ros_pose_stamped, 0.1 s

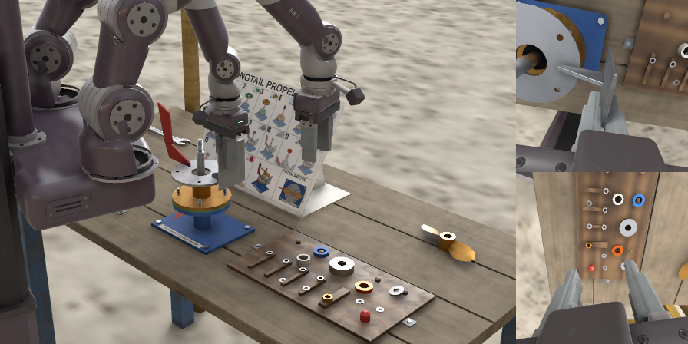R 464 -196 311, 1 1 -100, 88 48 1, 52. L 389 46 209, 0 1 -100, 26 -97 -1, 7. Base. Camera -368 -1420 945, 45 79 -42, 87 -50 0
right_pose: {position: {x: 0.4641, y: -0.1957, z: 0.3106}, orientation: {x: 0.511, y: 0.860, z: 0.005, w: 0.002}}
right_gripper: {position: 0.0520}
left_pose: {position: {x: 0.3889, y: 0.0459, z: 0.2089}, orientation: {x: -0.992, y: -0.129, z: -0.003, w: 0.005}}
left_gripper: {position: 0.0072}
base: {forward: 0.0000, left: 0.0000, turn_left: 0.000}

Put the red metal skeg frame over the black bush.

right_pose: {position: {x: 0.4639, y: -0.1957, z: 0.3107}, orientation: {x: 0.511, y: 0.860, z: 0.005, w: 0.002}}
left_pose: {position: {x: 0.3884, y: 0.0462, z: 0.1971}, orientation: {x: -0.991, y: -0.130, z: -0.003, w: 0.012}}
left_gripper: {position: 0.0002}
